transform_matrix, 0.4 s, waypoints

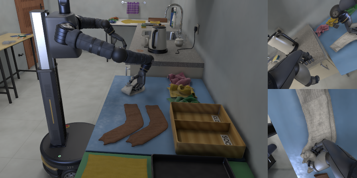R 456 -176 43, -81 -49 -32, 28 16 -95, 22, tips 15 28 124, 21 66 125, 4 64 125, -13 66 121, -27 68 109. L 408 189 198, 0 0 -100, -99 10 0, 52, tips 15 -13 124, 21 -80 125, 4 -81 125, -13 -81 122, -28 -83 109. Base. Camera 291 -1519 670, 13 89 -43, 99 -13 2
right matrix: -0.518 0.278 -0.809 0.456 0.856 0.161 -0.492 -0.176 -0.007 -0.947 -0.321 0.043; gripper: 0.022; thumb: 0.015 0.028 0.124; index: 0.021 0.066 0.125; middle: 0.004 0.064 0.125; ring: -0.013 0.066 0.121; little: -0.027 0.068 0.109
left matrix: -0.105 -0.994 0.001 0.408 -0.994 0.105 0.003 0.189 -0.003 -0.001 -1.000 0.198; gripper: 0.052; thumb: 0.015 -0.013 0.124; index: 0.021 -0.080 0.125; middle: 0.004 -0.081 0.125; ring: -0.013 -0.081 0.122; little: -0.028 -0.083 0.109
base: 0.000 0.000 0.000

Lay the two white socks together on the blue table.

right matrix: -0.523 0.390 -0.758 0.477 0.852 0.243 -0.463 -0.164 0.004 -0.888 -0.460 0.049; gripper: 0.058; thumb: 0.015 0.011 0.125; index: 0.021 0.084 0.126; middle: 0.004 0.099 0.122; ring: -0.013 0.084 0.122; little: -0.027 0.085 0.110
left matrix: -0.105 -0.994 0.000 0.409 -0.994 0.105 0.004 0.188 -0.004 0.001 -1.000 0.197
